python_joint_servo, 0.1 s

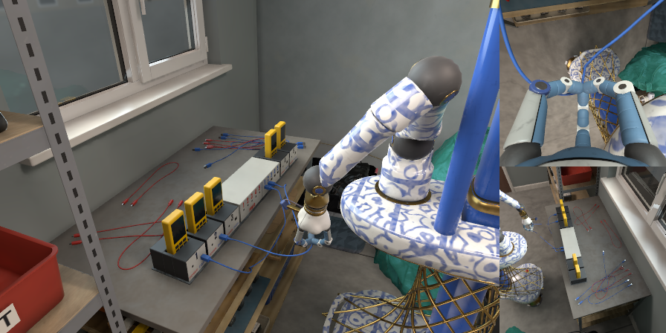R joints -102 44 -51 131 39 34 147, 265 234 823, 10 -22 -97, -58 -81 13, 0, tips 0 -7 134, 6 4 135, -5 4 133. Torso joints 528. Base. Camera 30 1014 1501, 43 -77 -47, -88 -47 -4
arm.servo_j([-1.778, 0.760, -0.882, 2.279, 0.683, 0.586, 2.571])
arm.gripper.move(0.000)
arm.move_thumb(0.000, -0.007, 0.134)
arm.move_index(0.006, 0.004, 0.135)
arm.move_middle(-0.005, 0.004, 0.133)
torso.move(0.528)
base.move(0.000, 0.000, 0.000)

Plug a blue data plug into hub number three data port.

arm.servo_j([-1.721, 0.756, -0.808, 2.300, 0.744, 0.520, 2.512])
arm.gripper.move(0.024)
arm.move_thumb(0.000, 0.014, 0.115)
arm.move_index(-0.020, -0.012, 0.104)
arm.move_middle(0.019, -0.011, 0.105)
